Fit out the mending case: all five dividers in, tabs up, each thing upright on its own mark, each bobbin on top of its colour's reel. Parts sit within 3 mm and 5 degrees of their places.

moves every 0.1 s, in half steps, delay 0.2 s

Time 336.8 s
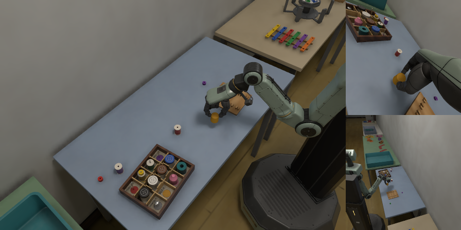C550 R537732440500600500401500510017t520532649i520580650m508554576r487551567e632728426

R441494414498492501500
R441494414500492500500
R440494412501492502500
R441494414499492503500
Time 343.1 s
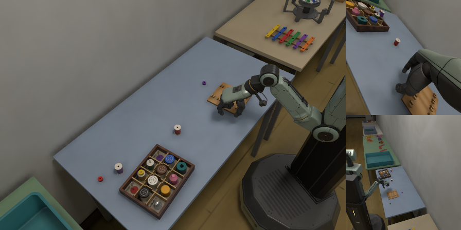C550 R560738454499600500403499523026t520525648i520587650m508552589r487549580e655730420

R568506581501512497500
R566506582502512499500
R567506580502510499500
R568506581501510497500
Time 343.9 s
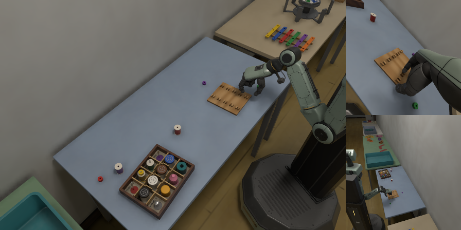C550 R590740490499600499407500537026t520525648i520587650m508552589r487549580e653730421

R560514572501510497500
R541522550
R523530529501504497500
R509522511
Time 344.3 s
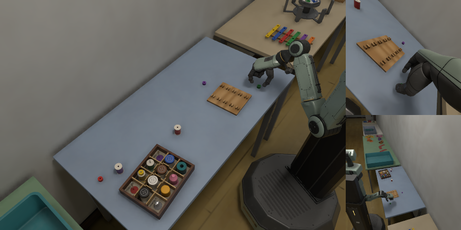C550 R604743507499600499410500544026t520525648i520587650m508552589r487549580e651730427

hold
R500500500
hold
hold
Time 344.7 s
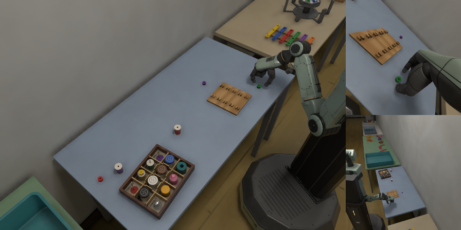C550 R605746508500600500411500545026t520525648i520587650m508552589r487549580e651730426

R500514500t500502500i500498500
R500526500t500504500i500496500
R500526500
R500518500501500502500t500504500i500496500
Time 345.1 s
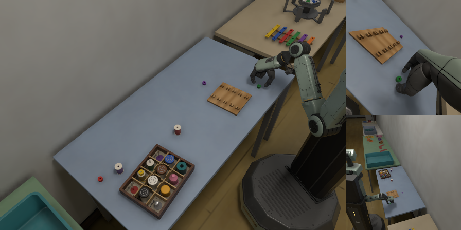C550 R605749509500600500411500545024t520526648i520586650m508552589r487549580e652730425

Rt500503500i501496500
R500502500t500503500
Rt500504500i501496500
Ri500496500
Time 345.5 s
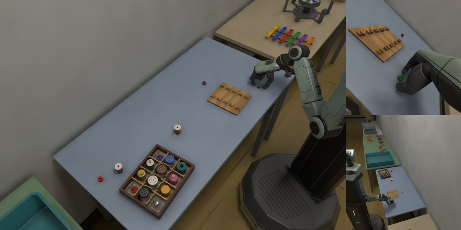C550 R605751509500600500411500545018t520530649i521582650m508552589r487549580e652730424

Rt500504500
Rt500504500i500496500
Rt500504500i500496500
Rt499505500i500496500
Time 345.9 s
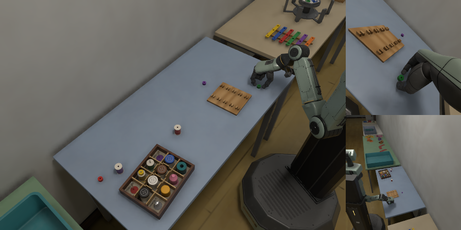C550 R605751509500600500411500545014t520533649i521579650m508552589r487549580e652730424

Ri500495500
Rt500504500i501495500
Rt500505500i501495500
Rt500505500i501494500
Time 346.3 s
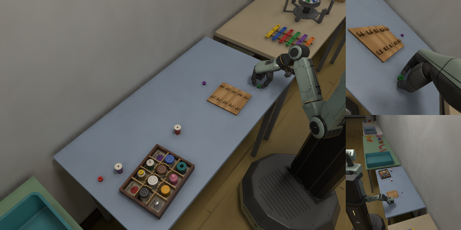C550 R605751509499600500411499545007t519537649i521574650m508552589r487549580e652730424

Rt500503499i500496499r500500499
R499502498t501506498i501492497m500500497r500500497
R493486492t501510497i502489496m500499496r500500496
R484468484499498498500t501510497
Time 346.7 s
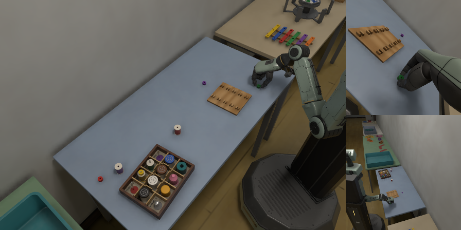C550 R605751509499600500411499545005t519539649i521573650m508552589r487549579e652730424

R462460468500496500500t501511497m500500496r500500497
R441464451500494500500i501490497m500500496r500500497
R427476438500494500500m500500496r500500497
R421486432500494500500m500500496r500500497
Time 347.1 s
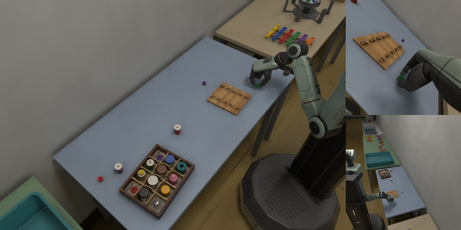C550 R595743500500600501409500542004t519539649i521572650m508552583r487549574e652730424

R418490431498494501500m500500496r500501497
R418490431499492503500
R419492433499492503500m500500497r500501497
R418492431499492503500
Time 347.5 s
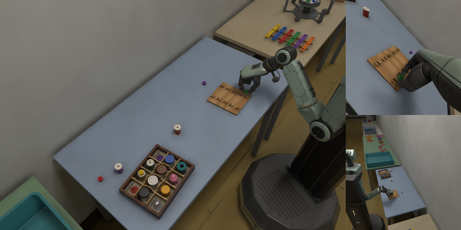C550 R580741487501600501408500538004t519539649i521572650m508552579r487550571e652730422

R417492432499492503500m500501498r500501498
R417492432499494503500
R418492431498494501500m500502499r500502499
R418492431498492501500
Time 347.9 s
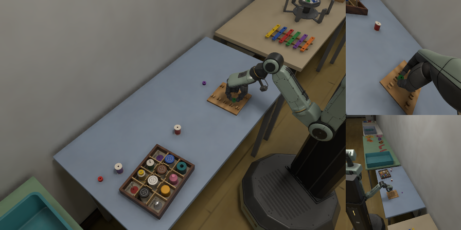C550 R562739471500600501406500533005t519539649i521572650m508553577r487551568e649730424

R417492432499492503500
R417492432499492503500
R419492433498492501500
R419492433498494501500
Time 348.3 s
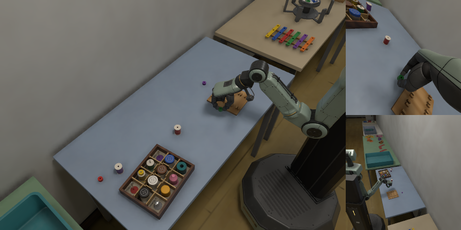C550 R544737456500600501404500528005t519539649i521572650m508554576r487552568e640729426

R417492432499494503500
R418492431499492503500
R418492431498492501500
R418492434498492501500
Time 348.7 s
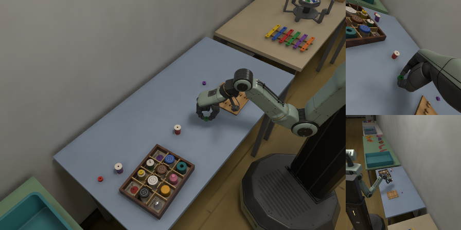C550 R526736440500600501403500523005t519539649i521572650m508554576r487552568e626727426

R418490434499492503500
R419490433499494503500
R418492431499494503500
R417492432499492503500
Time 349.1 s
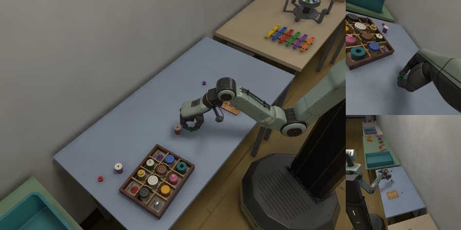C550 R506734423500600500401500517005t519539649i521572650m508554576r487552568e611722422

R418492434501492502500
R418492434501494502500
R419490433499494503500
R420492434499492503500
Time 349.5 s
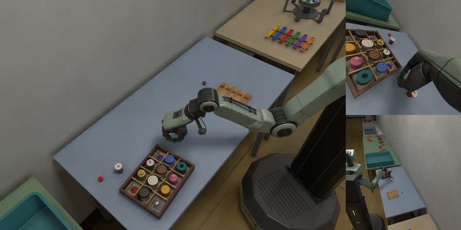C550 R490732410500600501401500512005t519539649i521572650m508554576r487552568e597714417

R422494438499492503500
R431498445498494501500
R448504460
R469510476499498503500
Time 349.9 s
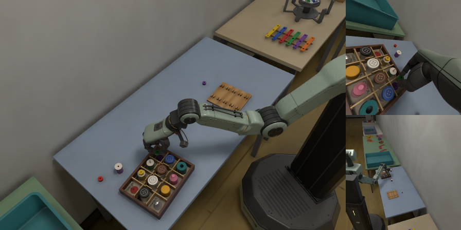C550 R473731395500600500400500507005t519539649i521572650m508554576r487552568e584703410

R484508493
R496504500
R499500503
hold
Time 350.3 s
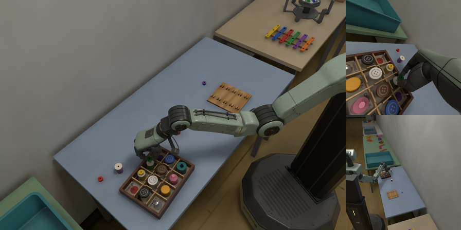C550 R469732392499600500400499506005t519539649i521572650m508554576r487552568e581700409

hold
Rt502511497
hold
hold
R500504500
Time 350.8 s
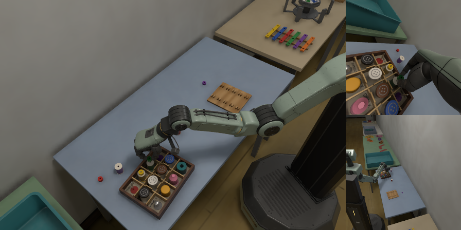C550 R469733392499600500400499506005t519539649i521572650m508554576r487552568e581700409

R500508500502500499500
R500510500
R500508500
R500506500
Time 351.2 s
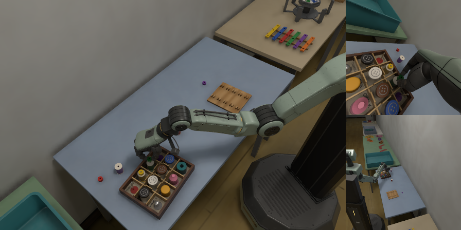C550 R469734392500600501400499506005t520539649i521572650m508554576r487552568e581700409

R500504500
hold
hold
hold
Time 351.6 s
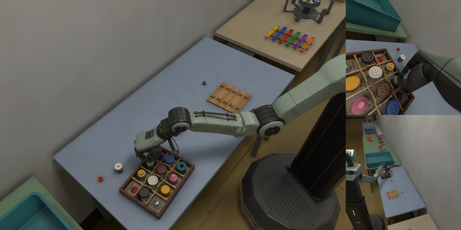C550 R469735392500600501400500506005t520539649i521572650m508554576r487552568e581701409

R500508500
R500518500
R500516500
R500508500
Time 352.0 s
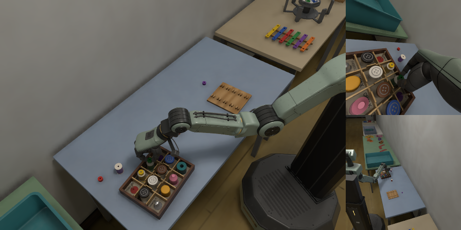C550 R469737392500600501400500506005t520539649i521572650m508554576r487552568e582701409

R500504500
R502504499
hold
R500500500
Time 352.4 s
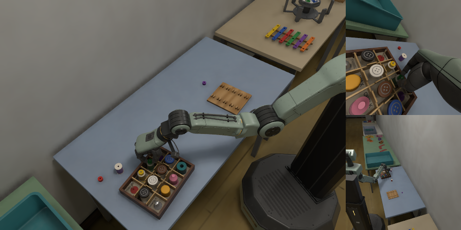C550 R469738392500600501400500506005t520539649i521572650m508554576r487552568e582701409

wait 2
R500500500499498498500t501505499i501495499
Rt500501500i500499500
R500500500500500500500t500499500i500501500
hold
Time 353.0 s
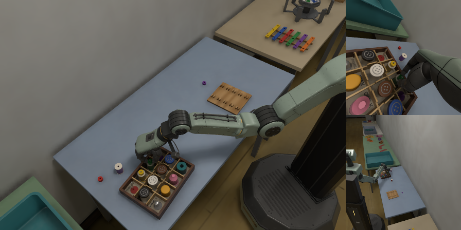C550 R469738392500600500400500505006t520539649i521573650m508554576r487552568e582701409

Rt500499500i500501500
R500498500t500499500
R500490500t500495500i499505500m500500501r500500501
R501478502t500492499i499509499m500501504r500498505
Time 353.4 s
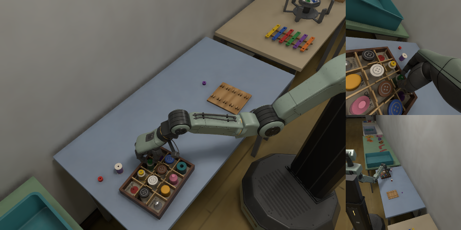C550 R469738392500600501400500505008t520537649i521574650m508554576r487552568e582701409

R504470507t500490500i498511500m500498508r500497508
R510468517500498500500t500489500i499511500m500496507r500497508
R523480538500496500500t500493500m500499507r500499506
R537496559500492500500m499500506r500499504
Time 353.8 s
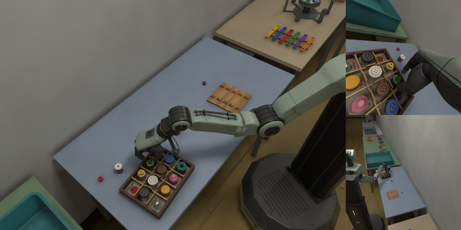C550 R470733394500600501400500505023t519527649i520586650m508552583r487549575e582701410

R547506572499490498500
R551512579499490498500
R551516579499490498500r500500501
R551516579500488500500
